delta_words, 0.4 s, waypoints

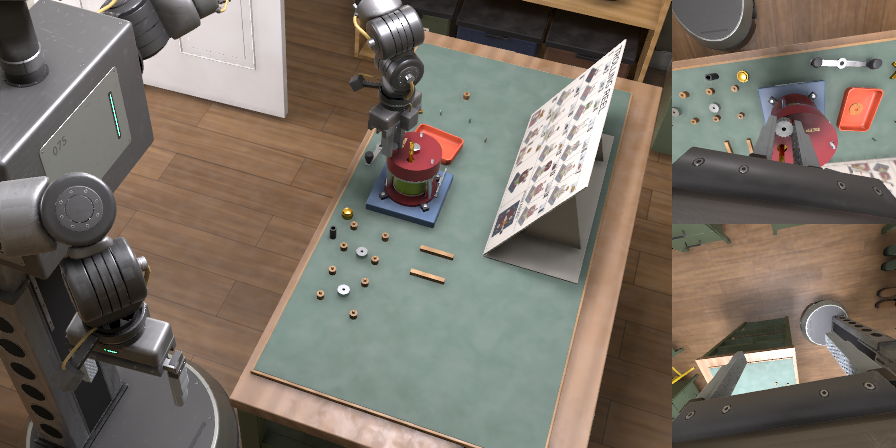R -233 960 569, 0 100 0, -96 0 27, 110. L 133 1258 1295, 0 100 0, 65 0 76, 22. Base. Camera 1418, 1 76 65, 100 -2 0

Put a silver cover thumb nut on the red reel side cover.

R right 0 L left 1 near 1 cw 55 close 9 B500500500
